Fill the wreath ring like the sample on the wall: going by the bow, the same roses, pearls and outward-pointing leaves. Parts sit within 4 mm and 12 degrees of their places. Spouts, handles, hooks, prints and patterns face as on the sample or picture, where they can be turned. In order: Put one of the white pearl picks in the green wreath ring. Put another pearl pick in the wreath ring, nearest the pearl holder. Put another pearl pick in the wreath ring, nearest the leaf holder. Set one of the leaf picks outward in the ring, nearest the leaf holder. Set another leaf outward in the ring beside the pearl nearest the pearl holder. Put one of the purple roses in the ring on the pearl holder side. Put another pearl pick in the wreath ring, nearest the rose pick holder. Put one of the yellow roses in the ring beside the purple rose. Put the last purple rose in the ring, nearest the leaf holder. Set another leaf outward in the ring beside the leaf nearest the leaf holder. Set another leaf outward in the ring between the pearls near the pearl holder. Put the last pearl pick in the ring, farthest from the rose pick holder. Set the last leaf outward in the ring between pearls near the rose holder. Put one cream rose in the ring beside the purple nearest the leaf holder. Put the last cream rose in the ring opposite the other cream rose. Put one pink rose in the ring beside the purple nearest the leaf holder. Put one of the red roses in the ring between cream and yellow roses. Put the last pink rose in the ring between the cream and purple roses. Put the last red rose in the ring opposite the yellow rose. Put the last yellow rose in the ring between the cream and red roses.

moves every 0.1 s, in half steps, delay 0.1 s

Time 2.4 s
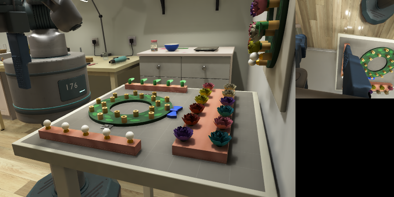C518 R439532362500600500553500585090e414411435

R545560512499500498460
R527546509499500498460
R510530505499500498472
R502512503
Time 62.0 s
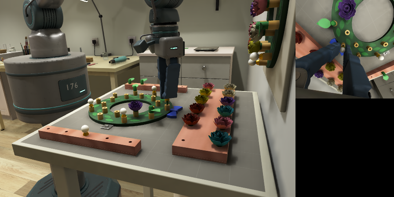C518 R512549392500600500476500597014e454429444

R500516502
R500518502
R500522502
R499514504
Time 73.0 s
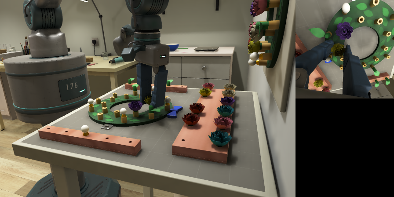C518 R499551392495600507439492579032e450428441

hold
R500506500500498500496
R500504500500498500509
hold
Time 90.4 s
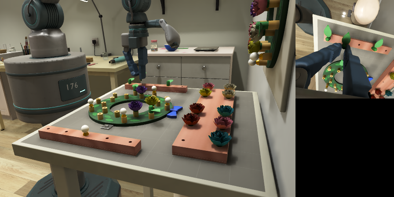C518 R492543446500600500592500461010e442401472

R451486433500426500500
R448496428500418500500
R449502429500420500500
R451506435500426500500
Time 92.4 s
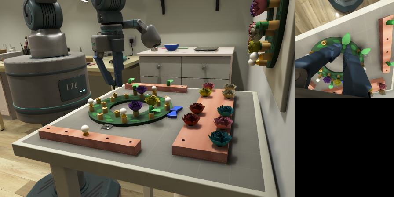C518 R475545422500600500585500553010e435403459

R501516503
R501518503
R499516502
R499516502
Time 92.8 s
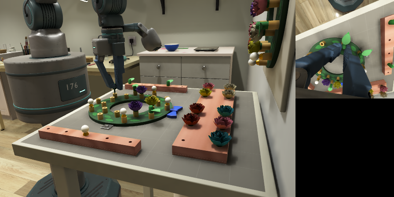C518 R475549422500600500585500553010e437405457

R499516502
R499518502
R499518502
R499508502
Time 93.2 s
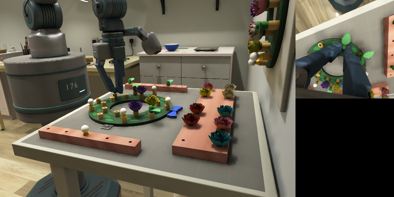C518 R475552422500600500585500553011e438406456

R501500503
hold
hold
R499498502500500500500
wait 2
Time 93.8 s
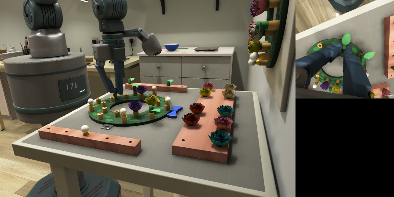C518 R475552421500600501585500553010e438407456

hold
R499498502500500500508
hold
hold
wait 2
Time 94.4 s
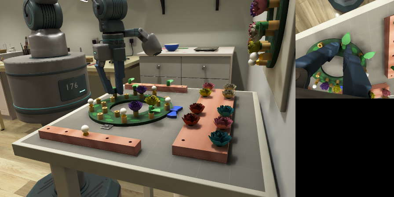C518 R475552422500600501585500553018e438407456

hold
R502482504498500499500
R505466508
R505452515498508499500
R506450525500518500500
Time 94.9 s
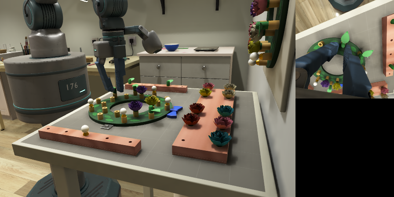C518 R476547422500600500585500553018e436403460

R510464546500538500500
R515484565500554500500
R518496578500564500500
R520498582500566500500
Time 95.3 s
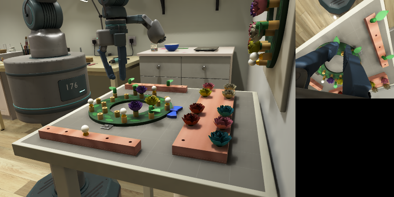C518 R478542432500600500597500525018e435399468

R517500581500564500500
R515502571500560498500
R512506555502550498500
R507510543502536500500
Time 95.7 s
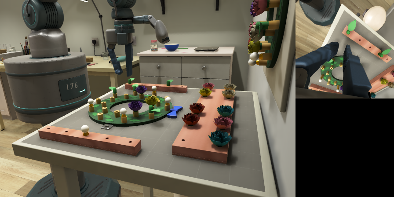C518 R482542448500600499598500480018e438398475

R504512526502520500500
R502508512500510500500
hold
hold
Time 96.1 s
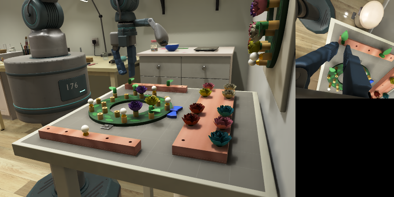C518 R483545453500600500594500467018e440399476

hold
R498498501
hold
hold
R497498499
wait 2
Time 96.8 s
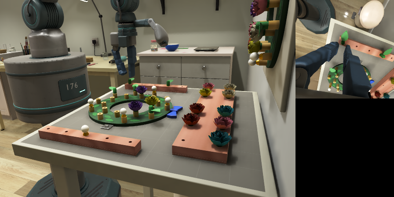C518 R483545452500600500594500467018e440399475

hold
R499506503
R499516503
R499522503
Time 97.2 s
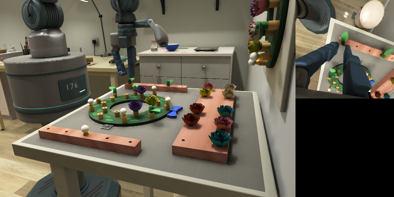C518 R483546453500600500594500467018e441400475

R498524501
R496522501
R494518502
R494510502
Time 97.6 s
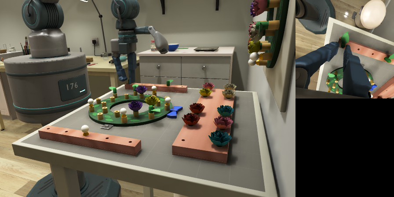C518 R483551453500600500594500467018e444402473

R494504502
hold
hold
R496500501500500500490
hold
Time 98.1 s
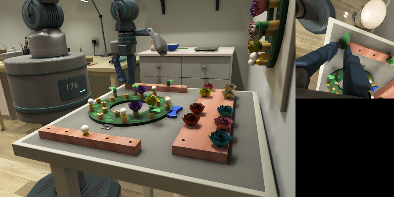C518 R482552453500600500594500467018e444402473

hold
hold
hold
hold
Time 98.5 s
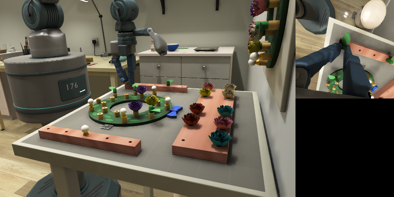C518 R482552453500600500594500467010e444402473

R498500501500500500497
hold
hold
R498486501
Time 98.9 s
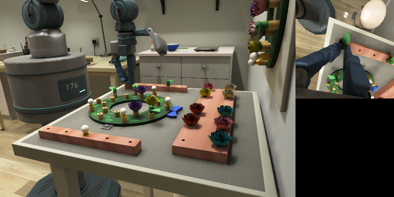C518 R482552453500600500594500467010e444402473

R497472499500498500500
R497454497500494500500
R496448489500486500500
R494456470500466500500
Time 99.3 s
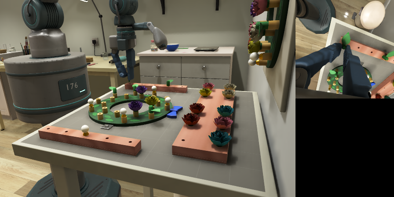C518 R482544452500600500596500471010e439398475

R491472450500444500500
R488486435500428500500
R487494431500422500500
R484498429500418500500
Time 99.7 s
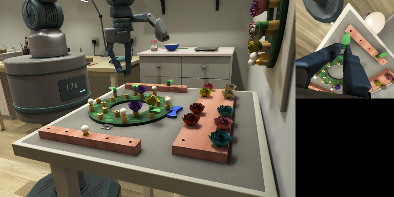C518 R480541440500600500598500518010e435398470

R484498428500418500500
R486498428498418499500
R487498428498418499500
R487498429499418502500
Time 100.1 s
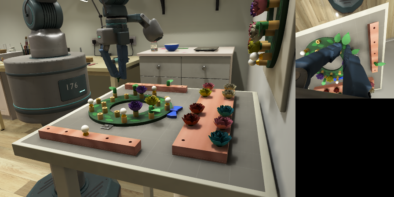C518 R477541425501600500571499570010e434401463

R485498430499418501500
R484498429498416501500
R485498428500416500500
R487498428500418500500
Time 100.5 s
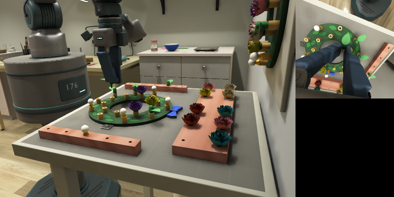C518 R475541409500600501519499598010e433404455

R486498429498418500500
R484498431498418500500
R486498430498418500500
R488500433500422500500
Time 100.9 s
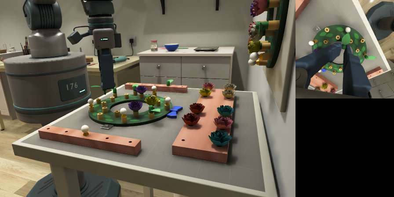C518 R472541394500600501461499592010e431408447

R488504439497430501500
R489512452497444501500
R491516466497458500500
R495514482500474500500
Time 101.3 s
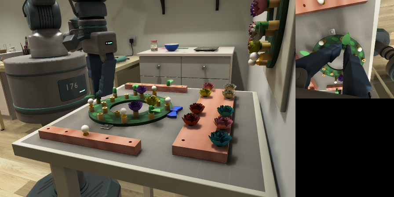C518 R470544383500600501427500568010e431414440

R497512494500488500500
hold
hold
hold
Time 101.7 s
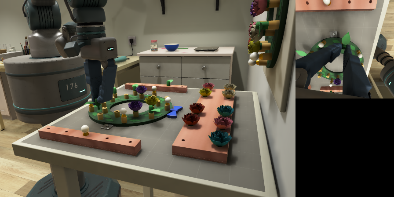C518 R470546382500600501423499564010e432415439

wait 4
R501496502
hold
hold
hold
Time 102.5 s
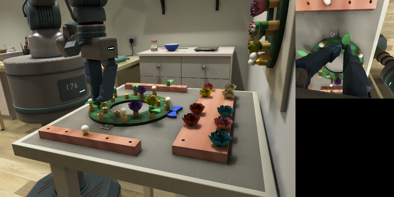C518 R470545382500600501423499564010e432415439

R500504506
R500512506
R498518504
R498518501
R500516503
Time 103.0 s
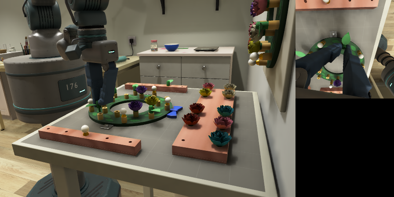C518 R470549382500600501423499564010e433417438

R500516503
R500516503
R500516503
R498506504
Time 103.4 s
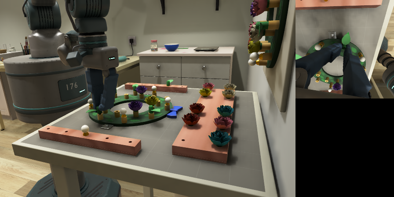C518 R470551382500600500423500564010e433418437

R498500504
R498500504500500500500
hold
hold
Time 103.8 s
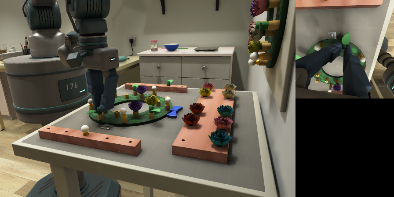C518 R470551382500600500423500564010e433418437

R500496503
hold
hold
hold
R500496503500500500508
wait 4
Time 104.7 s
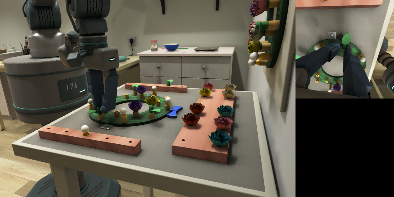C518 R470551382500600501423499564018e433418437

R498498501
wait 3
R497482505
R494464505
R494450492499498498500
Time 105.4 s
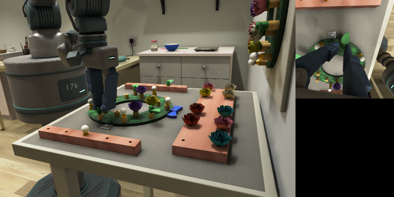C518 R469548383500600500423500564018e432416438

R494448474500496500500
R492464444500492500500
R490484418500488500505
R487498406500488500500
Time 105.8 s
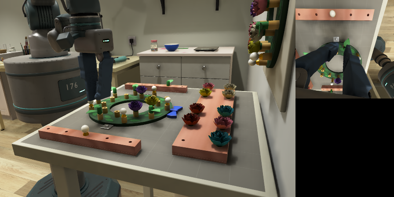C518 R468541372500600501420500560018e429417435

R487502410498488501500
R489506429498490501500
R492510450497492499500
R496510472
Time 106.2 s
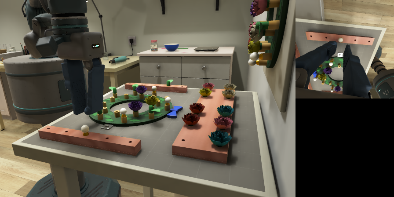C518 R466543356500600501416499554023e429427427

R497506488
R499502498
hold
R499498503500500500500
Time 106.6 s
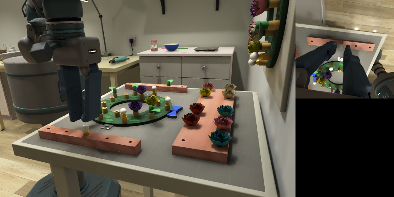C518 R465544354500600500415500553023e429428426

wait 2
R500504504
R500512504
R500522504
R499524503
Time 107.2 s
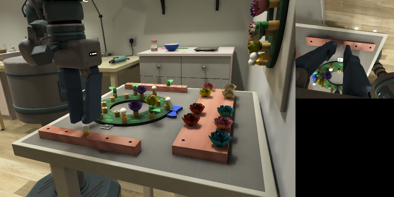C518 R466546354500600500415500553023e429430425

R501522502
R503516501
R503508501
R503502501
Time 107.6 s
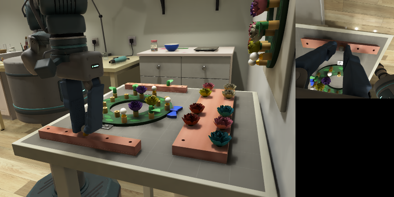C518 R466551354500600500415500553023e430432423

hold
R501498502500500500486
hold
hold
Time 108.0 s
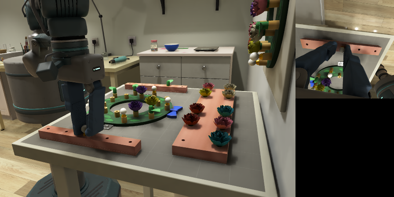C518 R466552354500600500415500553023e430433423

hold
hold
hold
R498496504500500500495
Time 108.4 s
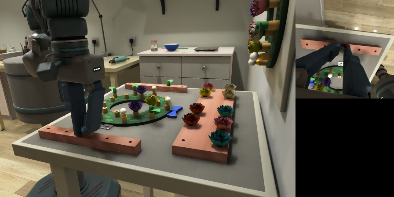C518 R466552354500600501415500553014e430433423

hold
hold
hold
R501484502
R499470503
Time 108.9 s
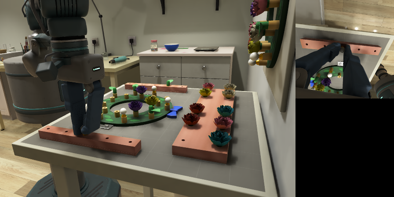C518 R466551354500600501415499553014e430432424

R499454510
R496450524
R493456556500498500500
R491470591500496500500
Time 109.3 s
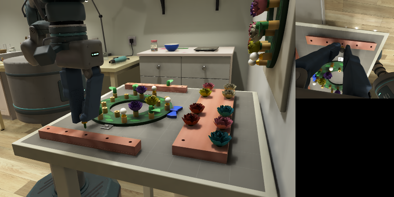C518 R466543357500600500415500553014e429424429

R488482616500494500500
R486492626
R485498628501496502500
R484498627501496502500
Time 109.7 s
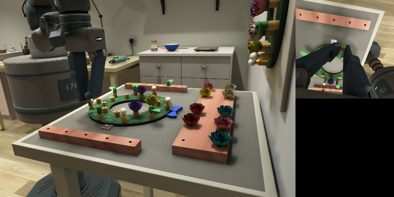C518 R463540380500600499414501551014e427410442

R486500624503496501500
R487504614503496501500
R491512590503496501500
R494516567
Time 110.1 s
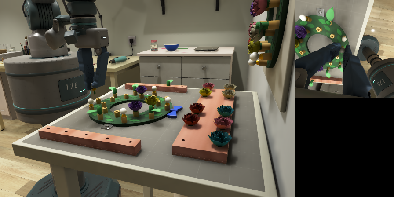C518 R461541404500600499412500548014e426402453

R497516540502498499500
R497512520
R497506506
hold
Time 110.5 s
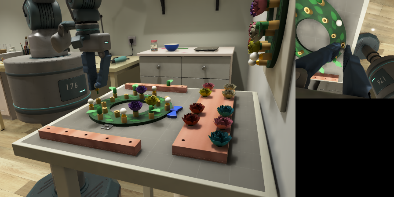C518 R460545411500600500412500547014e427402454

hold
hold
R501506502
R501514502
R501518502
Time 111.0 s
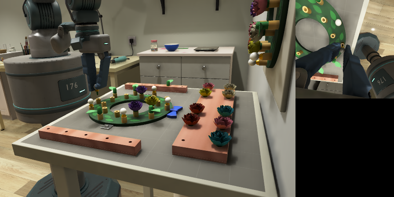C518 R460546411500600500412500547014e428403453

R499518503
R499518503
R499516503
R499516503
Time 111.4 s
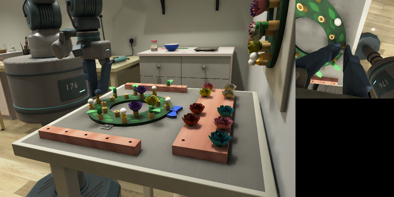C518 R460550411500600500412500547013e429405451

R499516503
R499508503
R497500504
R497498504
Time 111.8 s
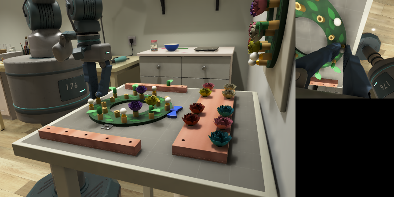C518 R460551411500600500412500547014e430405450

hold
hold
R497498504500500500510
R497498504500500500509
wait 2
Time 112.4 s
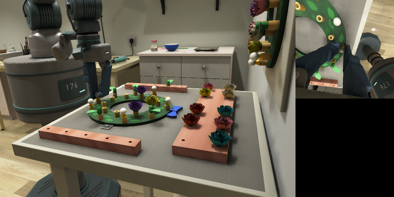C518 R460551411500600500412500547023e429405451

hold
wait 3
R497482504
R498466505
R510452510
